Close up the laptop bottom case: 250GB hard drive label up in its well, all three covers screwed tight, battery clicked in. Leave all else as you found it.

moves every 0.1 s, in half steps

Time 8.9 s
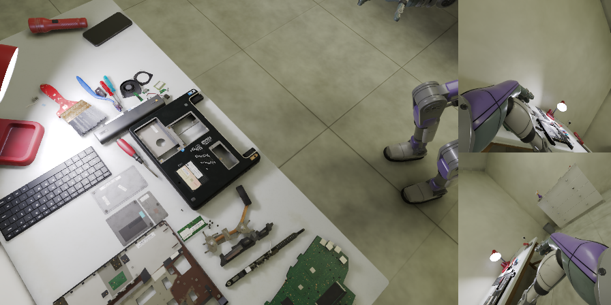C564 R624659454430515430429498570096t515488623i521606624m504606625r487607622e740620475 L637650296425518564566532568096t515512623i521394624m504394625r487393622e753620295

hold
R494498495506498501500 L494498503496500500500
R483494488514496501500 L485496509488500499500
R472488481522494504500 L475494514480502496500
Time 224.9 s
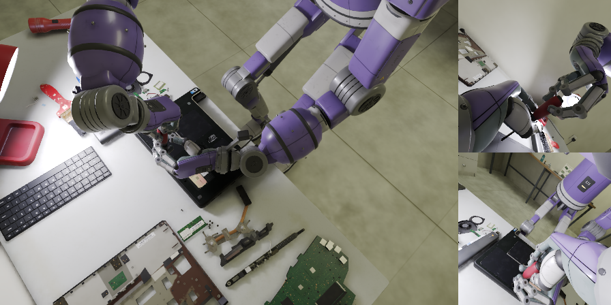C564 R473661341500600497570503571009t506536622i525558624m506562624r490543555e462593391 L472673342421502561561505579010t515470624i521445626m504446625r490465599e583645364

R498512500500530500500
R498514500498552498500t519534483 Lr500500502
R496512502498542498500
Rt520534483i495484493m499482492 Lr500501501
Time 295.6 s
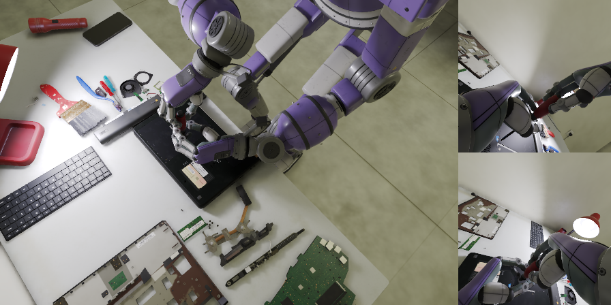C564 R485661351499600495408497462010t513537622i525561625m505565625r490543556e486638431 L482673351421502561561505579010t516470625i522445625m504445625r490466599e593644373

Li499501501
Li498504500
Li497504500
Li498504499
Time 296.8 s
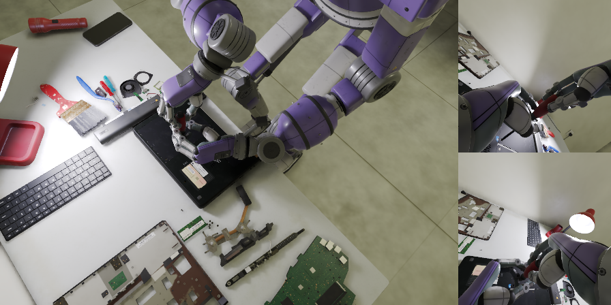C564 R485661351499600495405497469010t514537622i527561625m506565625r490543556e488638429 L482673351421502561561505579012t516470625i523441626m504445625r490466599e593644373

R502512498502526498500
Li499502499
R502512502 Li498504498
Rt513528487i494485494 Li498505498
R502510502502488498500 Li499505498
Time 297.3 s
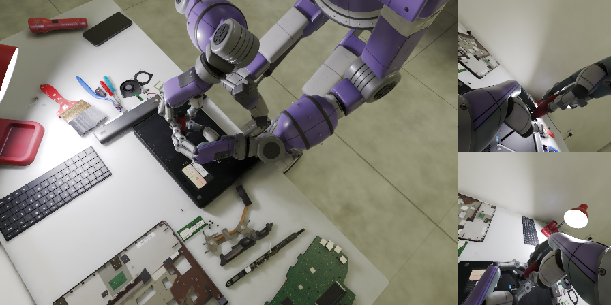C564 R485661350498600495402498480010t511538622i526560625m506565625r490543556e490639426 L482673351421502561561505579010t516470625i520446625m504445625r490466599e593644373

R501508506502450500500e455488544 Li500505498r500500501
R501506510502428502500e435478564
R499504508502450500500 Li501503500
Rt510528487i495484493m500481491 Li502501501r500499501
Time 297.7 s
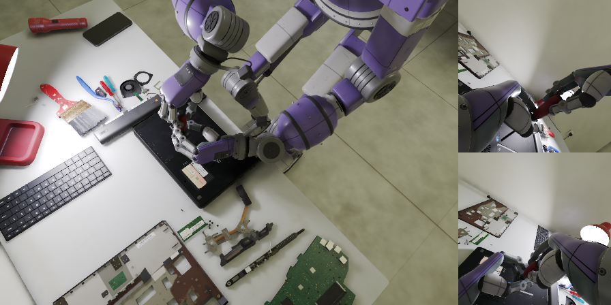C564 R485661352498600496415496448011t514537623i526561625m505564625r490543556e481636435 L482673351421502561561505579009t516470625i520448624m504445625r490466599e593644373

Li502499501r500498501
Li502498501
R500500500500500500500 Li500498500
Rt507528487 Li498498500r499499500
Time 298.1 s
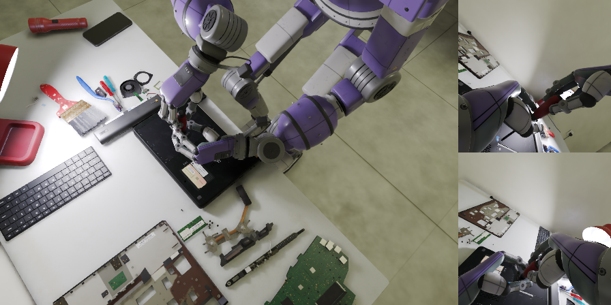C564 R485661352499600496416497445011t515537623i526562625m505564625r490543556e481636435 L482673351421502561561505579010t516470625i523445626m504445625r491465599e593644373

Li497498499r499500500
Rt502527487i495480492m500483491 Li499501499r499502500
Rt500521492i496484495m500488494 Lr500503500
R500504500t500507498i499495499m500496499 Lr501503499
